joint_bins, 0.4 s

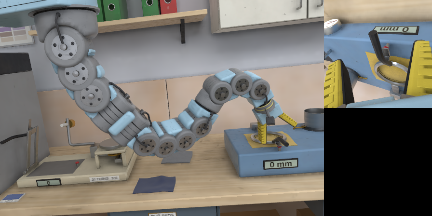R joints -19 12 -12 28 -15 -39 93, 687 318 187, 39 33 -86, -87 -16 -46, 92. Torso joints 329. Base. Camera 507 -645 517, -24 95 -21, 97 22 -11

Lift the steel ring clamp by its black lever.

132 127 127 129 129 128 128 255 128 128 128 128
